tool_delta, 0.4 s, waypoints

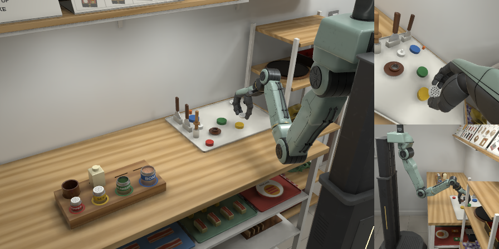R 276 853 1559, 0 100 2, -55 -1 84, 35, tips 20 25 149, 31 79 150, 8 80 150, -13 50 73. Base. Camera 928, 1 51 86, 100 -2 0

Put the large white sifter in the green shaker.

R593463486501501486485t500507499i500498499m500496499r500500500 B500500500
